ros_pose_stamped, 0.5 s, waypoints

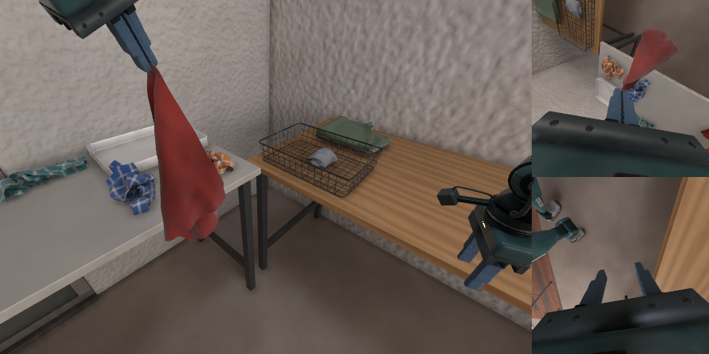R 380 -382 926, 1 0 -100, 91 -41 1, 51. L 477 169 1266, 55 -1 -83, -67 59 -45, 2. Base. Head 0 34. Camera 118 0 1313, 83 0 -57, 0 -100 0
right_pose: {position: {x: 0.3797, y: -0.3815, z: 0.9259}, orientation: {x: 0.841, y: 0.541, z: 0.001, w: 0.004}}
right_gripper: {position: 0.0508}
left_pose: {position: {x: 0.4770, y: 0.1693, z: 1.2664}, orientation: {x: -0.435, y: 0.853, z: -0.135, w: 0.257}}
left_gripper: {position: 0.0018}
base: {forward: 0.0000, left: 0.0000, turn_left: 0.000}
head: {pan: 0.002, tilt: 0.600}

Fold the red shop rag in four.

right_pose: {position: {x: 0.3796, y: -0.3812, z: 0.9261}, orientation: {x: 0.842, y: 0.540, z: 0.001, w: 0.003}}
left_pose: {position: {x: 0.4765, y: 0.1698, z: 1.2664}, orientation: {x: -0.434, y: 0.853, z: -0.136, w: 0.257}}
left_gripper: {position: 0.0021}
base: {forward: -0.0374, left: -0.0446, turn_left: -0.114}
